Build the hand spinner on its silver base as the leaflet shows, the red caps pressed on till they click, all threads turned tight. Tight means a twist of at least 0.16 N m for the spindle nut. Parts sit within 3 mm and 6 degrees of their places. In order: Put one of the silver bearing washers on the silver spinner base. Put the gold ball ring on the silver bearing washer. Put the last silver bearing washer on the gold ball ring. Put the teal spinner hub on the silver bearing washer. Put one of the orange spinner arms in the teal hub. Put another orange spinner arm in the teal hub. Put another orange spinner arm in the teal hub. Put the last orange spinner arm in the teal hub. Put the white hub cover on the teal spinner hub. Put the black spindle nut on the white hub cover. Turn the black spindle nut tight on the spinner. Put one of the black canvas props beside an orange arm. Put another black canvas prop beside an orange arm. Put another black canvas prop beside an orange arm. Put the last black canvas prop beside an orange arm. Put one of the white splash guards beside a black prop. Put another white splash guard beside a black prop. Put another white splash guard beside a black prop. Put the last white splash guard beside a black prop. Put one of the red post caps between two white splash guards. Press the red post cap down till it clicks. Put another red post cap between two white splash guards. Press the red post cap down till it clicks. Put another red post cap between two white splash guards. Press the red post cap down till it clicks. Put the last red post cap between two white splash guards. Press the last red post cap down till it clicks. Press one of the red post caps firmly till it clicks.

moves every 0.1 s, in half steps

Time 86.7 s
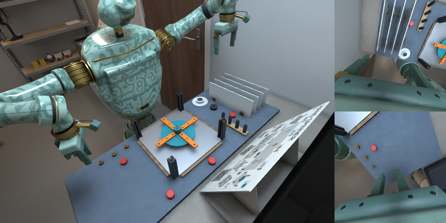C541 R414616331502600500532499405030e344570350 L555590459499600501422500437110e546556527

R485502492499502503500
R496500497
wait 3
L500500500
L499502498
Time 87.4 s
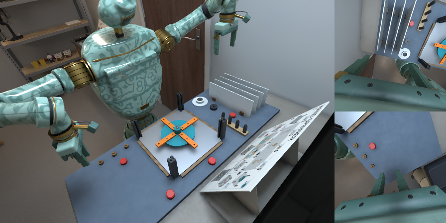C541 R413616330501600500532499405030e343570351 L555590459499600501422500437110e546556527

L499504494497500499500
L500508487496500500500
L500510482493500499500
L500514478491498500500e500500500
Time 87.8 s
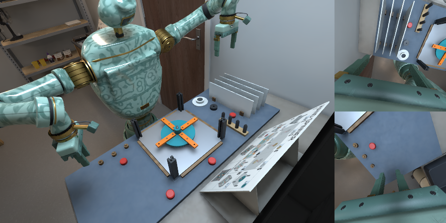C541 R413616330501600499532499405030e343570351 L556592456500600498422499437110e546557526

L501516475488498499500e500502500
L503516470486500498500e502504499
L505518464483502497500e504508498
L506520457482502495500e504506498
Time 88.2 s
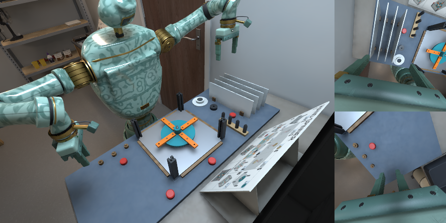C541 R413616330501600499532499405030e343570351 L556595450501599489422493437110e547557526

L508522452479504493500e505510496
L510520446475506490500e504510498
L511518441472508489500
L514516438470510488500
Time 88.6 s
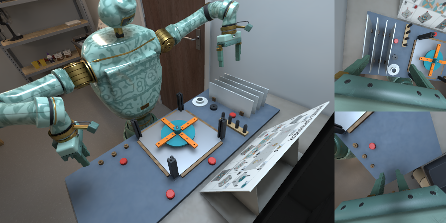C541 R413616330501600499532499405030e343570351 L558600438506596472420489442110e548559525

L514514433468514484500
L513508429464518480500e504512498
L509500427460522477500e502510499
L505494424458526474500
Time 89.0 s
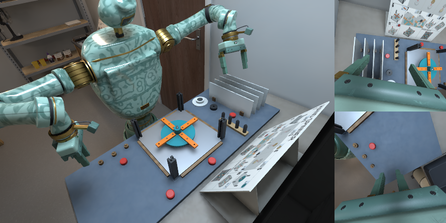C541 R413616330501600499532499405030e343570351 L561602424513585449411487456110e549561524

L499488425457528472500
L490480425457532470500
L478472431455536466500e504512498
L465466437451540464500e503514501
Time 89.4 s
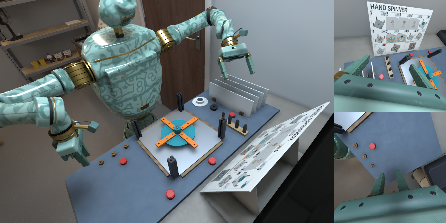C541 R413616330501600499532499405030e343570351 L560599408514562423402498480110e550564523

R498500501 L449460445450544462500e504518503
L433454454450548460500e504522500
L416444465446552457500e504516498
L401436479442556455500
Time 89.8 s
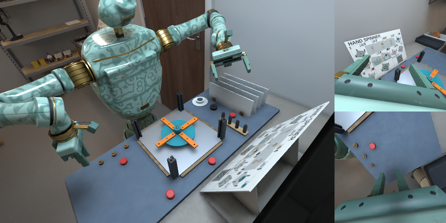C541 R413616330501600500532499405030e343570351 L547589397498528404404525510110e551567522

L383430497442560450500
L372430515443564447500e505504493
L365436532444566445500e505498487
L363454548451568444500e506494484
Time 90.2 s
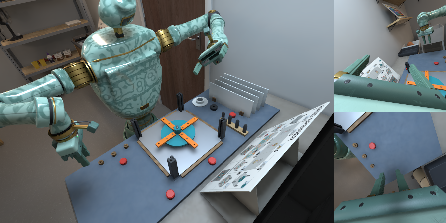C541 R413616330501600499532499405030e343570351 L521575399458498409431566530110e552568520

L370470561455568444500
L379494572461568443500
L394514580468566442500
L413534587476566441500e503484479
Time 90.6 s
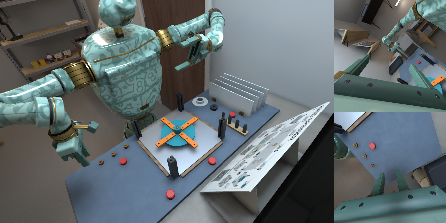C541 R413616330501600500532499405030e343570351 L496573413420501440480594529110e552565517

L434552588482564440500e504488480
L458564583486560440500e504488480
L478572579491556440500e502486477
L500574573495552440500e501482479
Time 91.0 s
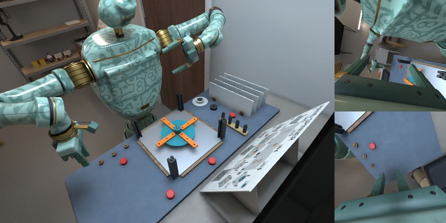C541 R413616330501600500532499405030e343570351 L486586430409534477531594516110e553563514

L519572566500548440500e501482479
L536566556503542441500e500482478
L549560545505536442500e502486481
L556550537506530444500e501484484
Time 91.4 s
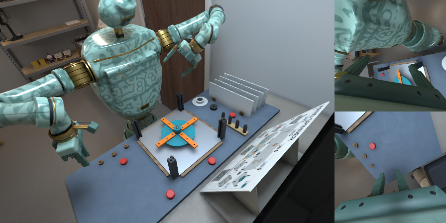C541 R413616330501600499532499405030e343570351 L492600443428569503569572502110e553560510

L560540531506524448500e499486485
L563532525507520450500e499488485
L562524519508516452500e501490484
L560514513505512455500e500490487
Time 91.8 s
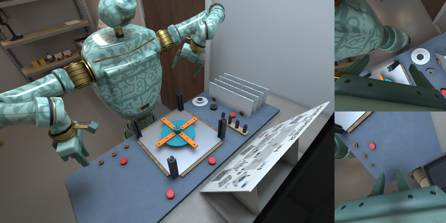C541 R413616330501600500532499405030e343570351 L505607448458589516590544492110e553558507

L555508509505508460500e498486487
L552502506504506462500e499488489
L546498504504504467500e500492491
L539496503502502472500e498492492
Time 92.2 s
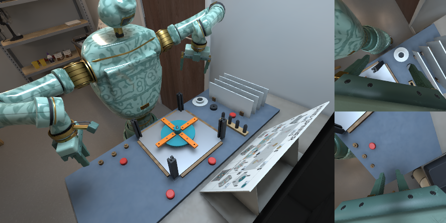C541 R413616330501600500532499405030e343570351 L516608450484596521598519489110e553556505

L534496501502502477500e499492494
L529494499501500479500e498492492
L521494498501500484500e500494496
L515496499500500487500e500496496
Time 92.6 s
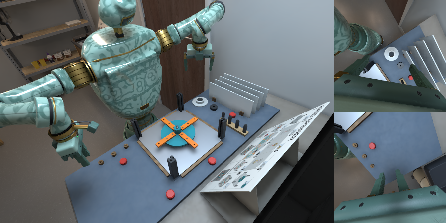C541 R413616330501600500532499405030e343570351 L522607450498598522599505488110e553554504

L510498502e500502496
L504498503500500496500
hold
L500498500
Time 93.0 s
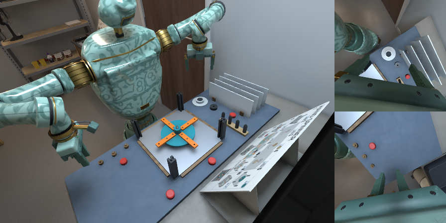C541 R413616330501600500532499405030e343570351 L524607450502598522599501488110e553554504

hold
hold
L498512501500500500460
L498528501500500500460
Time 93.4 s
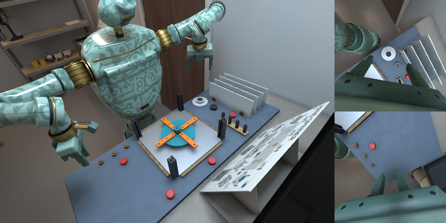C541 R413616330501600500532499405030e343570351 L524609450502598522599501488077e553555504

L500556500500500500470
L501580502
L499594503
L498598501498498501500
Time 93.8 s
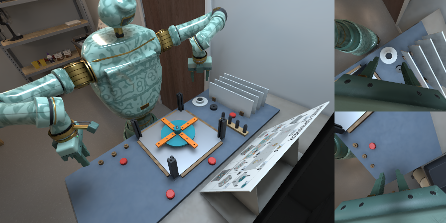C541 R413616330501600500532499405030e343570351 L524626450502597522599501489063e555562502

L498598501
L500596500
L500586500
L498572501e505528487
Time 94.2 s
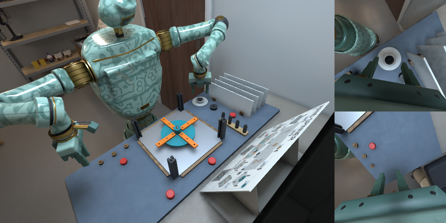C541 R413616330501600499532499405030e343570351 L523645450501598522599501489063e557572499

L498546501e503516492
L500524500e502510499
L500508500e500504500
hold
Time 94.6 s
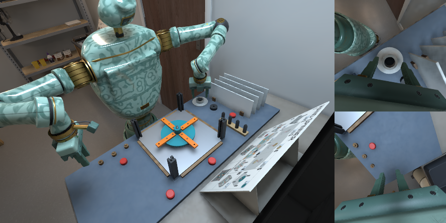C541 R413616330501600499532499405030e343570351 L523650450502598522599501489063e558574498

L498500501
L500500500
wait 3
L500504500
L500510500
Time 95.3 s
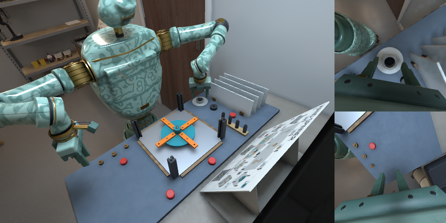C541 R413616330501600500532499405030e343570351 L523651450502598522599501489063e558574498

L500518500499502498500
L500524500
L500524500
L500520500
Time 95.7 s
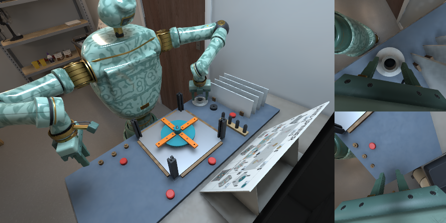C541 R413616330501600500532499405030e343570351 L524655450502598521599500488063e558576496

L500512500
hold
hold
hold
hold
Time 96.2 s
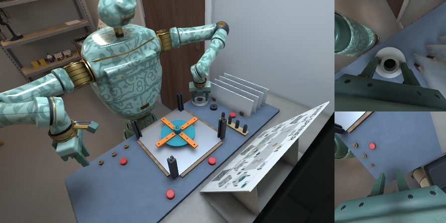C541 R413616330501600500532499405030e343570351 L524657450503598521599500488063e558577496

L498498501500500500460
L498498501500500500460
L500500500500500500460
L501500502500500500490
L501496502500500500490
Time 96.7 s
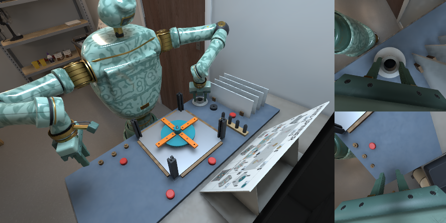C541 R413616330501600500532499405030e343570351 L524657450502598521599500488046e558577496

L500484500500500500490
L500466500
L497438499
L495414494
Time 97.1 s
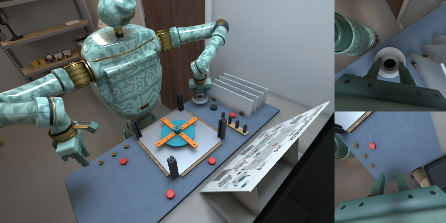C541 R413616330501600500532499405030e343570351 L524650450502598521599500488046e558574498

L484402472
L472402447
L455408417e490444405
Re500496500 L444418398e481446383
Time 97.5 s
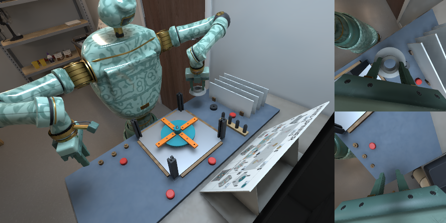C541 R413616330501600499532499405030e343570351 L518630440503598521599500488046e556564487

L440444389e467460372
L439470387
L439492387
L438500386
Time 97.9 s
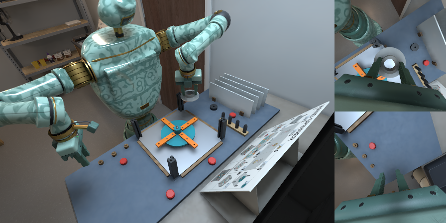C541 R413616330501600499532499405030e343569351 L506622416503597522599500488046e548558461

L440502385
L439504387
L443518396496500502500
L449538409
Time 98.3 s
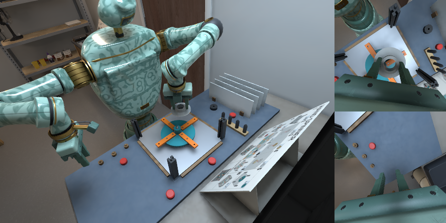C541 R413616330501600499532499405030e343569351 L494624393503598522599500488046e534559440

L467558436498500501500
L481564465
L493550486
L498528496
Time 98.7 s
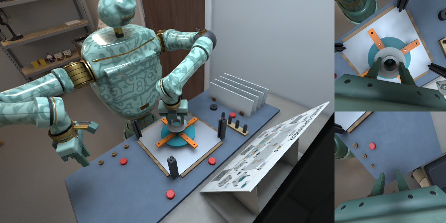C541 R413616330501600499532499405030e343569351 L490635384503598522599500488046e527567431

L500512500
hold
hold
L498500501
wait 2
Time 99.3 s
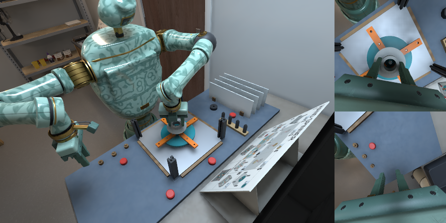C541 R413616330501600500532499405030e343569351 L489637384503598521599500488046e527568431

hold
L501506502
L501512502
L501514502
L500512500
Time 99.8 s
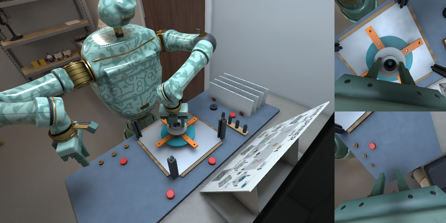C541 R413616330501600500532499405030e343569351 L490639384502598521599500488046e528569431

L500514500
L500522500
L500530500
L500530500
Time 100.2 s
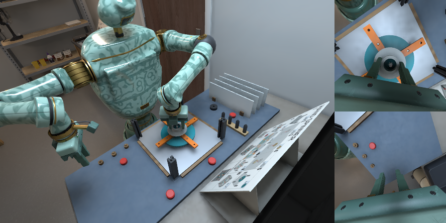C541 R413616330501600500532499405030e343569351 L490642384503598521599500488046e527571431

L499510503
L499502503497500499500
hold
hold
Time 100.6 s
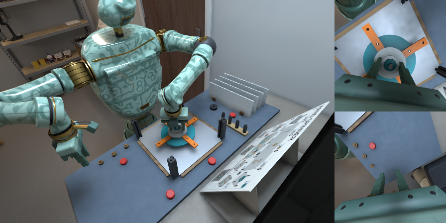C541 R413616330501600499532499405030e343569351 L490644384503598521599500488046e528572431

L500500500500500500510
L500500500
L500496500
L501482502
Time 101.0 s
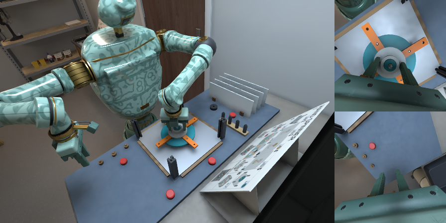C541 R413616330501600500532499405030e343569351 L490644384502598521599500488056e528572431

L505466506498502501500
L526454525496512502500
L550452547495522504500
L572468570492530506500
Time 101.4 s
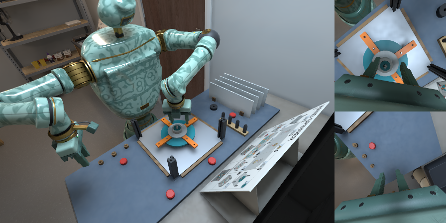C541 R413616330501600500532499405030e343569351 L495636389502598519598501480056e534566437

L587488582490538507500
L594498588492542506500
L594500588492542506500
L593502591492542506500
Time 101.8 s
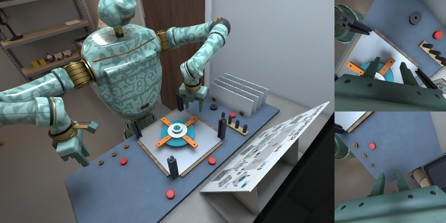C541 R413616330501600500532499405030e343569351 L513634406501599511588504453056e550563461

L594508592491542504500
L595532590490542503500
L590560585492540502500
L575574572494534501500
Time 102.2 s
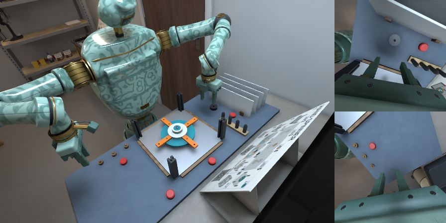C541 R413616330501600500532499405030e343569351 L532641425500600503570502429056e557567489

L555572553496524500500
L530550530497514499500
L512526512
L503510501
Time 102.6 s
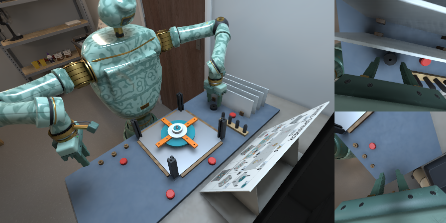C541 R413616330501600500532499405030e343569351 L540652432500600500561500421056e557573499

hold
hold
L499500503
hold
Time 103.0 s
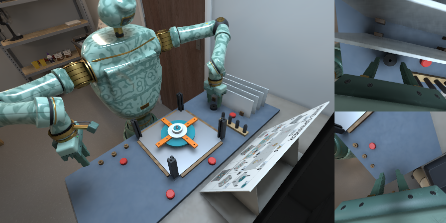C541 R413616330501600499532499405030e343569351 L540652433500600501561500421056e557573498

hold
hold
L500504500
L497510499
L497518499
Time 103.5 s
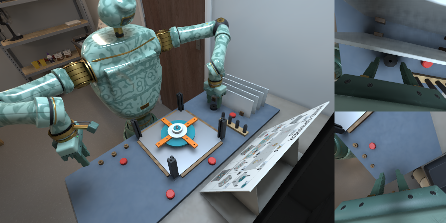C541 R413616330501600499532499405030e343569351 L540654432500600501561501421056e557574498

L498522501
L500524500
L500522500
L498514501499500503500
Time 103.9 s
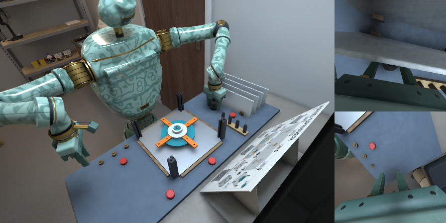C541 R413616330501600500532499405030e343569351 L540659432500600501561501421056e558576497

hold
L501498502500500500500
hold
L500500500500500500460
L498500501500500500460
